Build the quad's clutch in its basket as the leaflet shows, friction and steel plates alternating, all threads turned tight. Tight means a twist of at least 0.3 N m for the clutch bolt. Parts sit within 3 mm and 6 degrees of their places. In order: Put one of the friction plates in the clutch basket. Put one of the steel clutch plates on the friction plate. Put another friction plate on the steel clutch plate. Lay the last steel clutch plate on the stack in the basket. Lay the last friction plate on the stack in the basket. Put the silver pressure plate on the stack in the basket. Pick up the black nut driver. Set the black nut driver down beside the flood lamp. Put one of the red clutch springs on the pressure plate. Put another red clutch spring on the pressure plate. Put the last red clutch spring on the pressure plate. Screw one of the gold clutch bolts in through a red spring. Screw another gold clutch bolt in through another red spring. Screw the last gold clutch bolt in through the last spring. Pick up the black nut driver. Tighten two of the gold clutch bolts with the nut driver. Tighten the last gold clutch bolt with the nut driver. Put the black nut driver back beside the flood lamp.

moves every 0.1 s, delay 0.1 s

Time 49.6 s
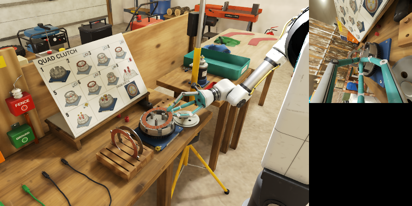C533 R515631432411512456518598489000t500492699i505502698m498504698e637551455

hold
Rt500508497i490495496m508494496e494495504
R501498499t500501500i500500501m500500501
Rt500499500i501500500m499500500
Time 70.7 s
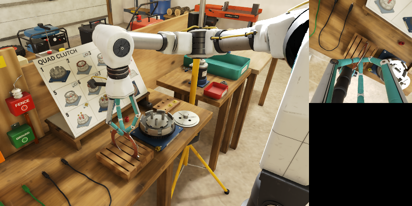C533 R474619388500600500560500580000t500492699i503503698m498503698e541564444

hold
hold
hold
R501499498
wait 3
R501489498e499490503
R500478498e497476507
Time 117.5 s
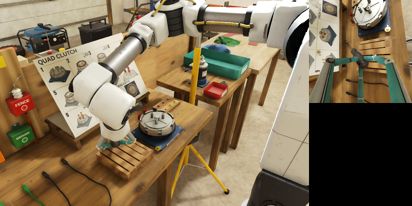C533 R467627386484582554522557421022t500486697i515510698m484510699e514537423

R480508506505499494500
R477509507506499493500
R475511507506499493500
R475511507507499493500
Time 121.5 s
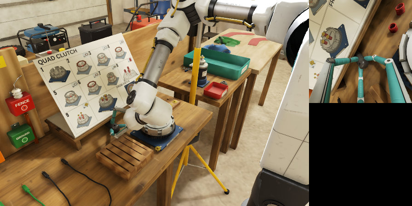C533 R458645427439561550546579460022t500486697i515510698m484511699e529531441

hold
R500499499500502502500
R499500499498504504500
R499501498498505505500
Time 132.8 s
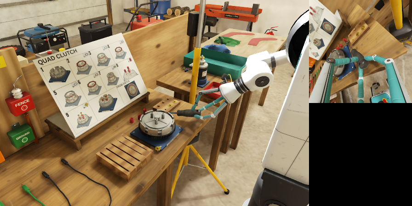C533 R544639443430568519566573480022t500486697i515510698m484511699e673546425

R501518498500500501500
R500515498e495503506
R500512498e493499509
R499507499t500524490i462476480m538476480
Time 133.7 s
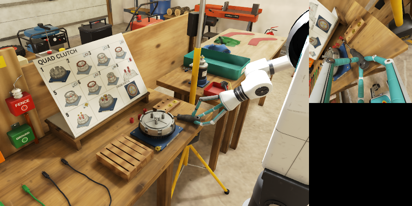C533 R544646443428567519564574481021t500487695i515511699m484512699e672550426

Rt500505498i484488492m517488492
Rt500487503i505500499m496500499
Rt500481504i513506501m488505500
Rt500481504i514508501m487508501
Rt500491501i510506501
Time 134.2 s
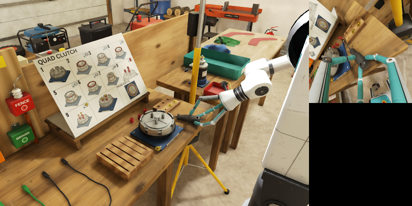C533 R544646443429568519565574481049t500468699i526515699m474515699e672550426

Rt500499500i502501500m498502500
Rt500502500m501500500
R500494499m501499500
R501484498
R502474498
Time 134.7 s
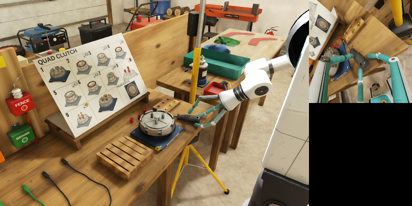C533 R544646443429568519565574481053t500467700i529516699m472517699e672549426

R501466498501500499500
R495465501501499497500
R484469504501498494500
R470475509501496490500t500506500i496497500m505497500
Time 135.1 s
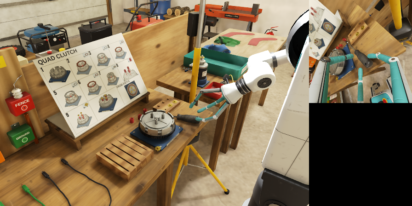C533 R545637443430568520566573481053t500467700i529516699m472516699e674543425

R456482513501494485500t500512500i491495500m509495500e445483564
R444487517500492478500t500511500i490494500m510494500
R434492519500490472500i496498500m504498500
R426496521499487468500t500501500
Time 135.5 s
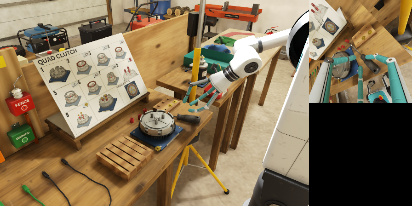C533 R532631447442580515579560486030t500480700i519511699m481511699e651536449

R421499521498485465500i498499500m501499500e359484563
R419501519497484465500e355487545
R421505516496484467500e359492526
R428507514495486472500
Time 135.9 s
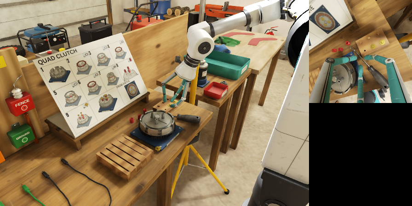C533 R514632454469595508595531497028t500480700i518510699m482510699e617532464

R439511512496488478500
R452514510497491485500
R466516507498494491500
R479514505499497495500
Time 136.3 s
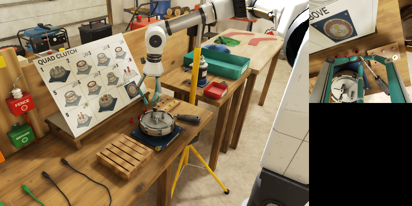C533 R494636458496600500599504511027t500480700i517510699m483510699e581532466

R490509502
hold
R499500499
hold
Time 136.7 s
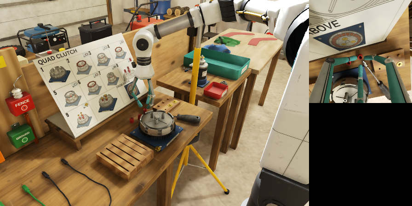C533 R489640459501600499599500513027t500480700i517510699m483510699e572535464

hold
R499504499
R499510500
R499514500
R500515499
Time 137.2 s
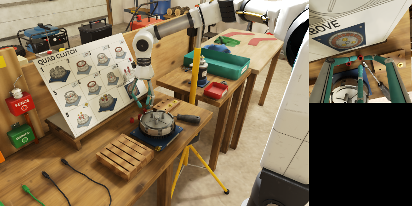C533 R489642459500600499599500513027t500480700i517510699m483510699e571536464

R500513499
R500511499
R500507498
hold
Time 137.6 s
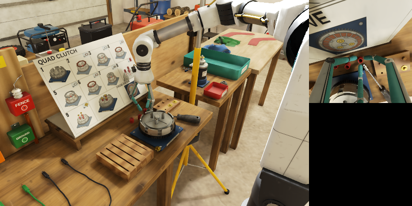C533 R489646460500600499599500513027t500480700i517510699m483510699e570538464

hold
hold
Rt500503500i498499500m502499500
R500499499t500505500i496498500m504498500
Rt500505500
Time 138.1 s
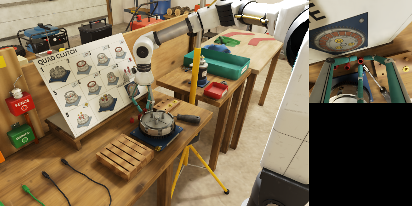C533 R488647460500600499599500513024t500482700i516509699m484509699e570539464

Rt500505500i496498500m504498500
Rt500505500i496498500m504498500
Rt500501500i501500500m504498500
Rt500504498i495497498m505497498
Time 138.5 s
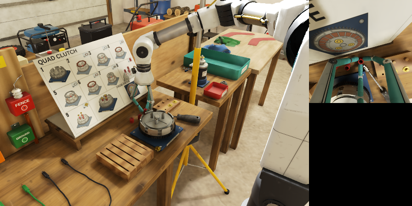C533 R488647460500600499599500513016t500487700i513508700m487508700e570539464

Rt500509496i489493495m510494495
Rt500511496i485492495m512493495
Rm512492495
Ri486493495m513492495
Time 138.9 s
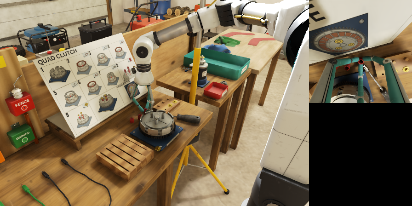C533 R488647460500600499599500513014t500489699i512507699m488507699e570539464

hold
Rm514493495
hold
Rt500510497i485493494m515492494
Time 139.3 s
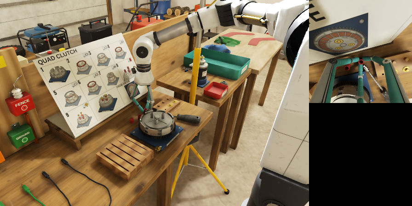C533 R488647460500600499599500513013t500489699i512507699m488507699e570539464

R501494499
R501485499i484493494
R501474497500503500500
R502464493500507500500
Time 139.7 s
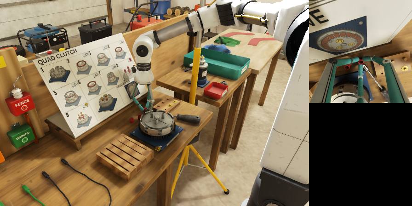C533 R489644460500600499599500513013t500489699i512507699m488507699e571537464

R504459485500515500500e510480503
R506456476500522500500e511478503
R509458467500530499500e509476502
R512460460500535499500e509479501
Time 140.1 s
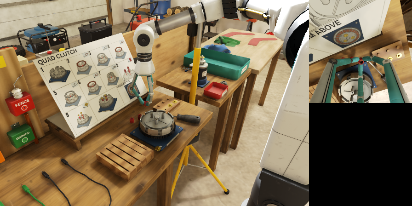C533 R490633455500600499600500497013t500489699i512507699m488507699e573532465

R513465455500538499500
R514471451500538499500
R513480451500535500500
R512489454500530500500
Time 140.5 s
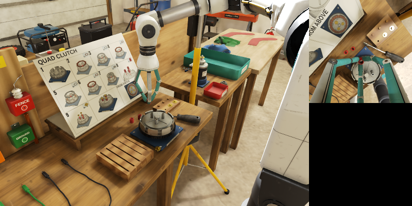C533 R494622442500600500591500458013t500489699i512507699m488507699e576526465

R511499461500523500500i484493494m516492494
R508508472499515499500
R505511483499509499500
R503509491
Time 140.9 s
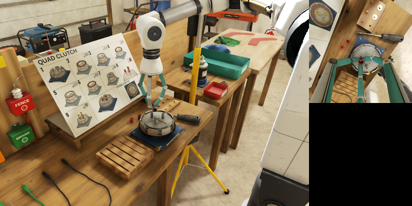C533 R497622430500600500578500437013t500489699i512507699m488507699e575524465

hold
hold
hold
R500499499
Ri483494494
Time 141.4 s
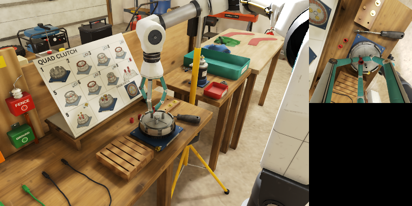C533 R497624429500600499576499435013t500489699i512507699m488507699e575525465

hold
R499500499501500500500
R497501500503500498500
R497504500504500497500t500509497i484492493m517493493
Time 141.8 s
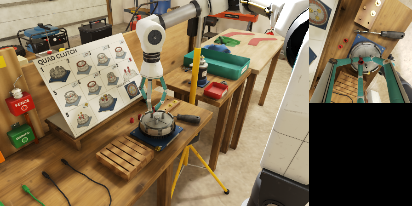C533 R497624429500600499576499435013t500489699i511508699m488507699e575526465

R497506499
R499508499
R500509499
R501510499
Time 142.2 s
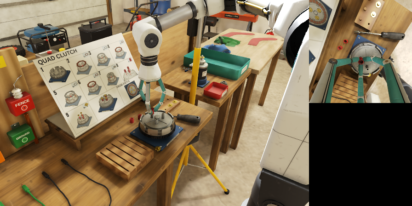C533 R497627430503600502576499435013t500489699i511508699m488508699e571526464

R500511499
R500510498i484491494
hold
hold
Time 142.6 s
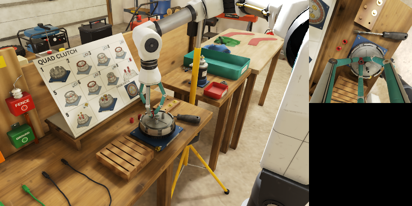C533 R497631430503600502576499435013t500489699i512508699m489508699e570528464

R500500499
hold
hold
hold
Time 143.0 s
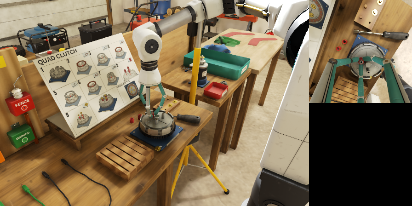C533 R497631430503600502576499435013t500489699i512508699m489508699e570528464

Rt500507498i487494495m511493496
Rt500502500i496498499m504498499
Rt500499500i501500500m500501500
Rt500499500i501501500m499501500
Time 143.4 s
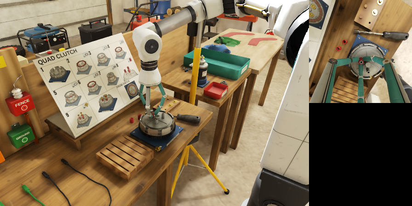C533 R497631430503600502576499435015t500488699i513508699m488508699e570528464

Rt500498500i501501500m499501500
Rt500498500i501501500m498501500
Rt500496500i503502500m497502500
Rt500496500i502501500m498501500
Rt500496500
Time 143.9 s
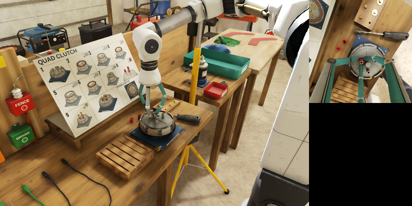C533 R497631430503600502576499435024t500483699i516510700m484511699e570528464

Ri501500500m499499500
R501497498
R501489498t500499500e503493500
R500480499m499500500
R498474501501501500500
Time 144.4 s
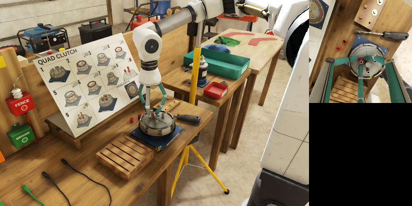C533 R497630430503600502576499435026t500480699i517510700m484510699e570526464

R494476505502502501500
R489486512503504501500
R483499519505506502500
R478515525506509503500
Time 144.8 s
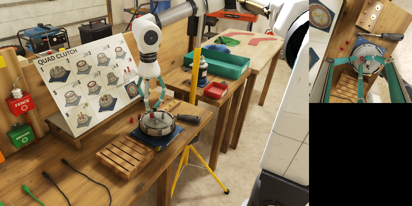C533 R495623431502600504575501434027t500480699i517510700m483510699e571524464

R475527528508512505500
R477535528508512505500
R481537524508511505500
R486532518506508504500
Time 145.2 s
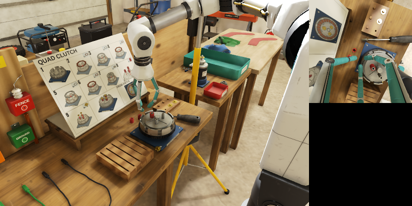C533 R488630440499599511567508426027t500480699i517510700m483510699e566526462

R491526511504505503500
R495516505e494506498
hold
hold
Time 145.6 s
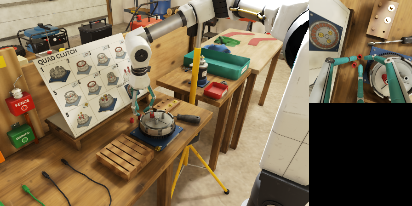C533 R484640446497599516561514422027t500480699i517510700m483510699e562531461

hold
hold
hold
R500504500
R500509502
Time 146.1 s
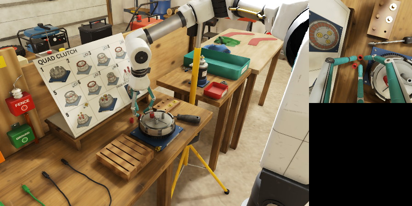C533 R483640446497599516561515422027t500480699i517510700m483510699e562530461

R500513502
R500514502
R500513501
R500511501
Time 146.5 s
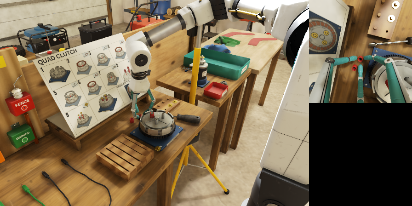C533 R483644447497599516561515422027t500480699i517510700m483510699e561532461

hold
R500503500
hold
hold
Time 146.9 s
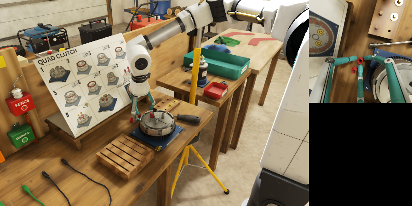C533 R483647448497599516561515422027t500480699i517510700m483510699e561534461

Rt500504500i496497500m504498500
hold
Rt500504500i495497500m504498500
Rt500504500i495498500m504498500
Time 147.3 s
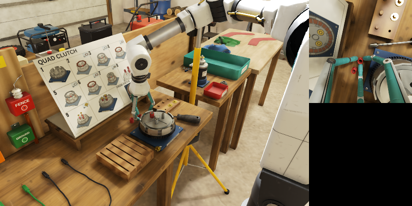C533 R483647448497599516561515422018t500484699i513507700m487508699e561534461

Rt500504500i495498500m504498500
Rt500501500i498499499m501499500
Rt500505498i492495496m507496497
Rt500510496i487492494m513492494
Rt500512495i484491493m516491493
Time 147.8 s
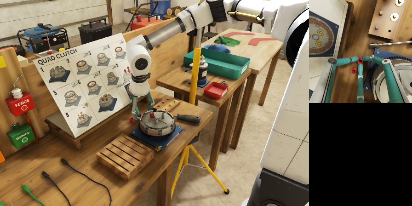C533 R483647448497599516561515422014t500486699i511506699m488507699e561534461

Rt500511496i485491494
hold
hold
R500490497
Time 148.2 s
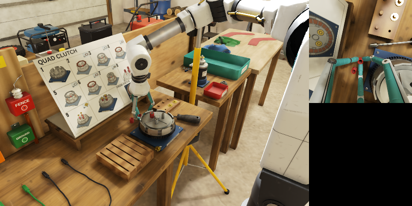C533 R483647448497599516561515422013t500487698i511506699m489507699e561534461

R501481495
R504469492501499500500
R508462489500497500500
R515457485500494500500
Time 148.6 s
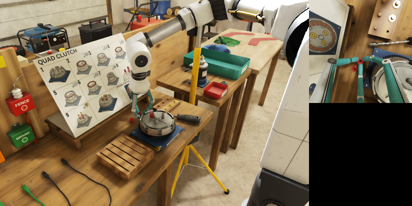C533 R484641446496599516561515423013t500487698i511506699m489507699e563530462

R523457481500491500500
R530459476500489499500
R534463473500488499500e530478506
R537468471500488499500
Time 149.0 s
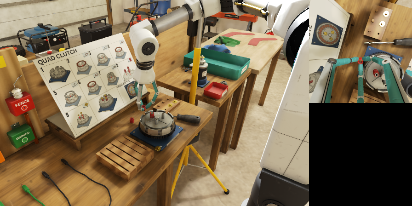C533 R491629441495599516568515429013t500487698i511506699m489507699e571524464

R539474470500488499500
R540484470500489499500
R537494472500491500500
R528504478500494500500
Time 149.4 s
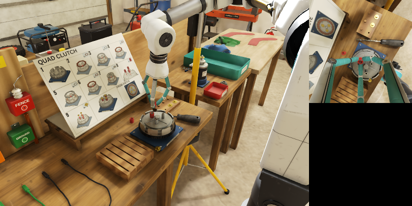C533 R502621432493599515577515438013t500487698i511506699m489507699e580520465

R518511485500496499500
R509510492
hold
hold
